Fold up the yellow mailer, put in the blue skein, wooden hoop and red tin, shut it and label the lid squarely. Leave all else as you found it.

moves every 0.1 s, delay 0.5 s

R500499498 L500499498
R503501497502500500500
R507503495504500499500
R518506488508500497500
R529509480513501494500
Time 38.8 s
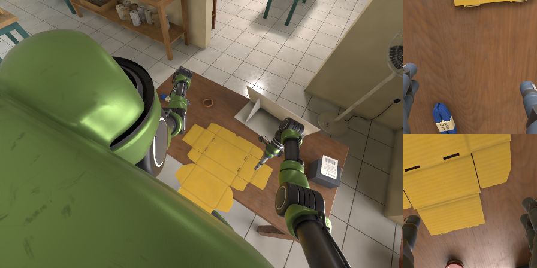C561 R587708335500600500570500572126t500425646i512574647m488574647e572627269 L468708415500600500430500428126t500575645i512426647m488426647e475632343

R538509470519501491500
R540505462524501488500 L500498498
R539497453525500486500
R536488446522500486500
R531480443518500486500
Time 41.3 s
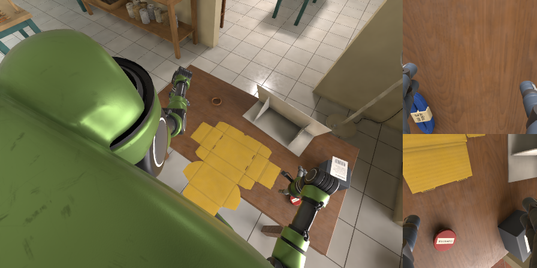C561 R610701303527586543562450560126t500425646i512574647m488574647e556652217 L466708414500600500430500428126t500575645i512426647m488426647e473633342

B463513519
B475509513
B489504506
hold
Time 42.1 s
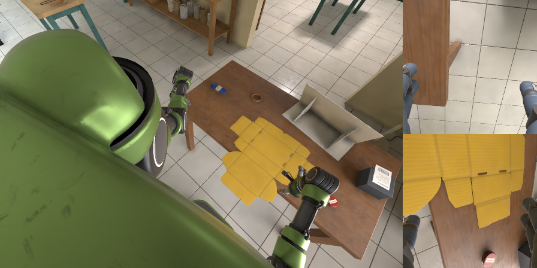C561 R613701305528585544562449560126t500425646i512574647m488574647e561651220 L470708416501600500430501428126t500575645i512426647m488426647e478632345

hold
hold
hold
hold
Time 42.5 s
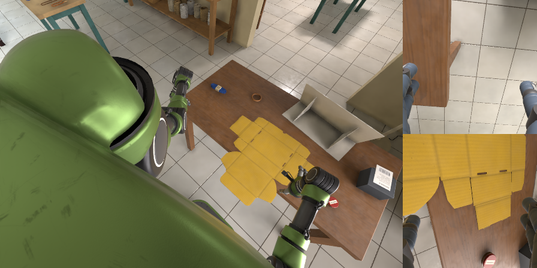C561 R611702304527586543562450560126t500425646i512574647m488574647e557651219 L467708415500600500430500428126t500575645i512426647m488426647e474632344

hold
hold
hold
hold
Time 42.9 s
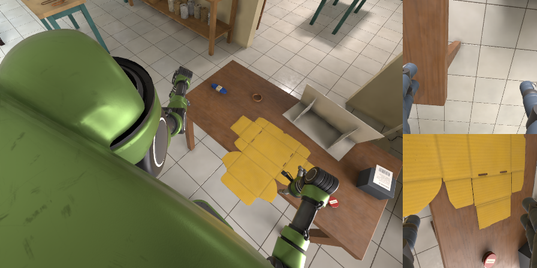C561 R612701304528586543562449560126t500425646i512574647m488574647e559651220 L468708416500600500430500428126t500575645i512426647m488426647e476632344

R500504499e501504501 L500503499e501503502
R501512499e501512501 L501511499e501511502
R501522499e501521501 L501521499e501519502
R500528499e501526501 L500527499e500525502
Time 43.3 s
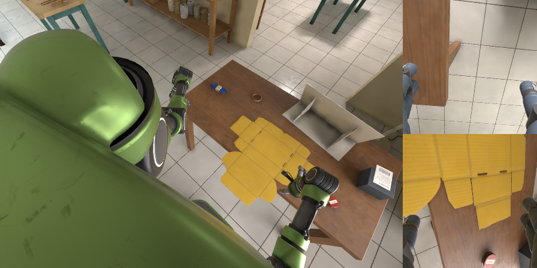C561 R611701304528586543562450560126t500425646i512574647m488574647e558651219 L468708415500600500430500428126t500575645i512426647m488426647e475632344

R500528499e501529501 L500528499e500528501
R500523499e501526501 L500522499e500526500
R500514498 L500513499
hold
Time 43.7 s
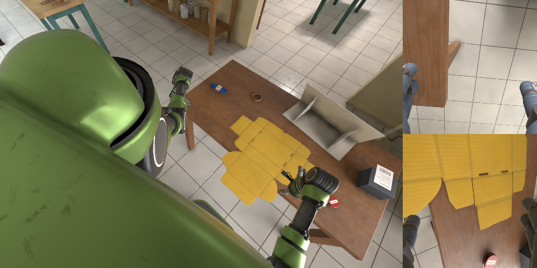C561 R612702304528586543562450560126t500425646i512574647m488574647e558651219 L468709416500600500430500428126t500575645i512426647m488426647e475632344

L500501498
hold
hold
hold
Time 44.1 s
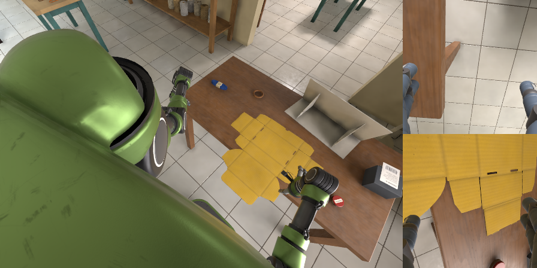C561 R612701304528586543562450560126t500425646i512574647m488574647e558651219 L468708416500600500430500428126t500575645i512426647m488426647e475632344

hold
hold
hold
hold
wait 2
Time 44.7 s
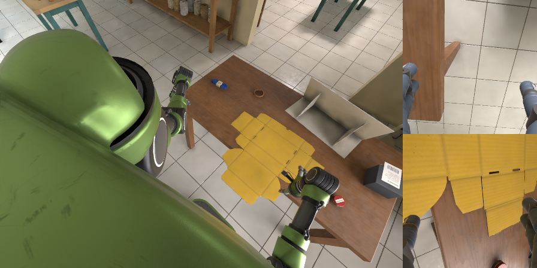C561 R612701304528586543562450560126t500425646i512574647m488574647e558651219 L468708416500600500430500428126t500575645i512426647m488426647e475632344

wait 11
R503497500500496498500t500505500i500495500m500495500 L506498500501502501500t500495500i500505500m500505500
R507495502501491496500t500512500i500488500m500488500 L514496502501504503500t500488500i500512500m500512500
R514491506500483493500 L531494505503509507500t500488500i500512500m500512500
R520488509499475491500t500511499i500489499m500489499 L546491507505514511500t500489500i500511500m500511500
R525488511496469490500t500511500i500489500m500489500 L563488503508520515500t500489500i500511500m500511500
R528490512494465490500t500511500i500489500m500489500 L573487494512525518500t500489500i500511500m500511500
R529495513493464489500t500512500i500488500m500488500 L574489478515529519500t500489500i500511500m500511500
R530499513494464489500t500511499i500489498m500489498 L569492461518531518500t500489499i500511498m500511498
R529503513494463489500t500511494i500488493m500488493 L559498442520532515500t500489495i500511494m500511494
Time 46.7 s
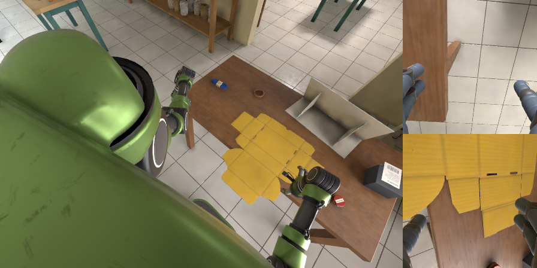C561 R614700306527584546553447566109t500436646i512562647m488562647e560651221 L473707417496600501427498432108t500564646i512438647m488438647e480632344

R529505513495463488500t500512489i500488488m500488488 L550503428522532512500t500489490i500512489m500512489
R529506513495463488500t500511488i500491490m500491490 L540507419523533509500t500487485i500512486m500512486
R529508513495463488500t500508499i500496500m500496500 L531507415524533506500t500493499i500504500m500504500
R530511514495463488500t500501497i500498497m500498497 L522505416524534503500t500499497i500501497m500501497
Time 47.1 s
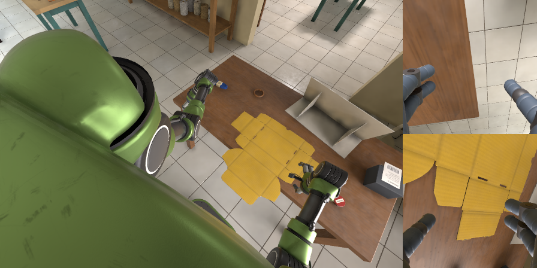C561 R622697310518585550520447582082t500450646i512549647m488549647e565649227 L493704415480597516413490452083t500551646i512450647m488450647e491638331

R530516514495463488500t500503499i500498499m500498499 L514501420524534500500t500498499i500501499m500501499
R529521514495463488500t500512494i500491496m500491496 L506496426523535496500t500489493i500509494m500509494
R527524514496465488500t500500496i500500496m500500496 L500492432522535494500t500498495i500501497m500501497
R522522511497471490500t500501499i500499499m500499499 L497489437521535491500t500494497i500504498m500504498
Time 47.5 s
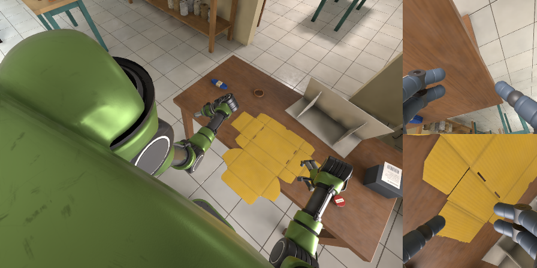C561 R631699315509586551481451585053t500464635i512535636m488535636e570647234 L509705396478587544403485481052t500536634i512466635m488466635e485650302

R516518508498478492500t500495498i500502497m500502497 L496489439520535489500t500504498i500498498m500498498
R510512504t500498498 L499492436518536487500
L502497433516536486500
L506502434513533486500
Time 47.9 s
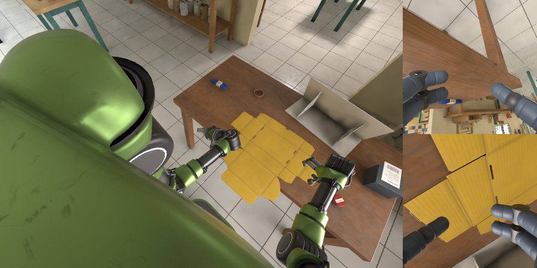C561 R640704319499588548444460573041t500471633i512530635m488530635e576644239 L515705372498572569402485513042t500530632i512470633m488470633e461652279

L508505438510529486500
L510507443508526487500
L512508446506524488500
L513509447505523488500
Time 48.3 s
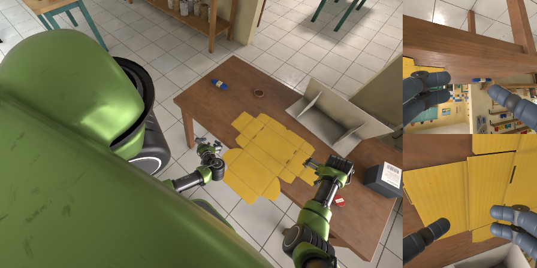C561 R645710322496589545426467558046t500468630i512531631m488531631e579642242 L515702354532555577411489545045t500532629i512469631m488469631e434644273

R499499500500499500500 L514509447504522489500
R499499499 L517516444504522489500
L521527439503522489500
R500499499500500500500 L523540442503518491500
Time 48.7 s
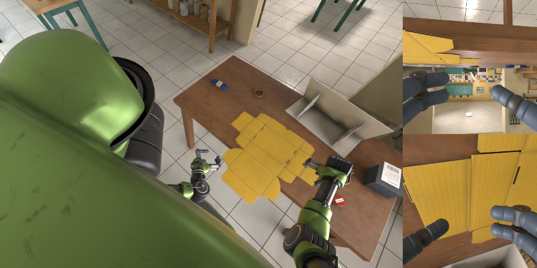C561 R646710322496589545425467558047t500467630i512531631m488531631e579642242 L519703334562540568428494569046t500533629i512469631m488469631e423638293

L521548452
L517546466
L512537477
L507524487
